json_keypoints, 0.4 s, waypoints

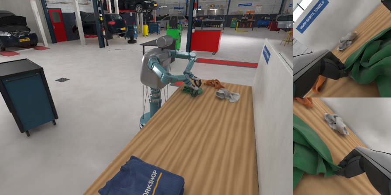R 536 -159 823, 3 0 -100, 100 -1 3, 0, tips 13 36 125, 21 49 125, 3 48 125. L 528 94 831, 31 0 -95, -95 1 -31, 0, tips 15 -39 125, 22 -52 126, 4 -48 124. Base. Camera 831 -1802 1623, -42 79 -45, 89 46 -3
{"right": {"points": [532.2, -159.3, 943.4, 525.7, -159.0, 823.1, 545.7, -159.1, 823.7], "thumb": [13.3, 36.5, 125.4], "index": [21.4, 49.2, 125.3], "middle": [3.4, 48.3, 125.4]}, "left": {"points": [491.1, 93.8, 945.5, 518.7, 93.9, 828.3, 537.7, 93.8, 834.4], "thumb": [14.9, -39.4, 125.0], "index": [21.5, -52.0, 126.2], "middle": [3.9, -48.1, 123.6]}, "base": [0.0, 0.0, 0.000]}

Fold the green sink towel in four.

{"right": {"points": [521.6, -163.2, 984.9, 522.1, -163.3, 864.5, 542.0, -163.3, 866.2], "thumb": [20.1, 78.2, 102.5], "index": [17.1, 23.0, 111.1], "middle": [5.5, 34.7, 117.5]}, "left": {"points": [493.9, 97.4, 986.0, 515.7, 97.0, 867.6, 535.0, 96.9, 872.8], "thumb": [20.8, -79.3, 103.2], "index": [18.0, -23.3, 111.2], "middle": [5.1, -38.6, 117.7]}, "base": [-0.1, -0.2, 0.000]}
